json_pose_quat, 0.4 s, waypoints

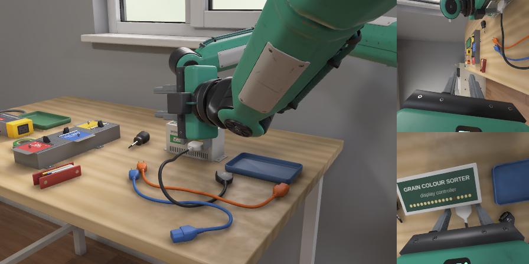R 524 -596 58, -11 -14 -98, -81 58 1, 60. L 596 -300 234, 59 -79 -17, -1 21 -98, 30. Camera 572 366 392, -6 -95 -30, -100 6 0
{"right": {"position": [0.524, -0.596, 0.058], "rotation": [0.081, 0.457, -0.885, 0.039], "gripper": 0.060}, "left": {"position": [0.596, -0.300, 0.234], "rotation": [0.241, -0.197, 0.740, -0.596], "gripper": 0.030}}

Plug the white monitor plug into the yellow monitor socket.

{"right": {"position": [0.536, -0.580, 0.129], "rotation": [0.083, 0.456, -0.885, 0.042]}, "left": {"position": [0.597, -0.299, 0.234]}}
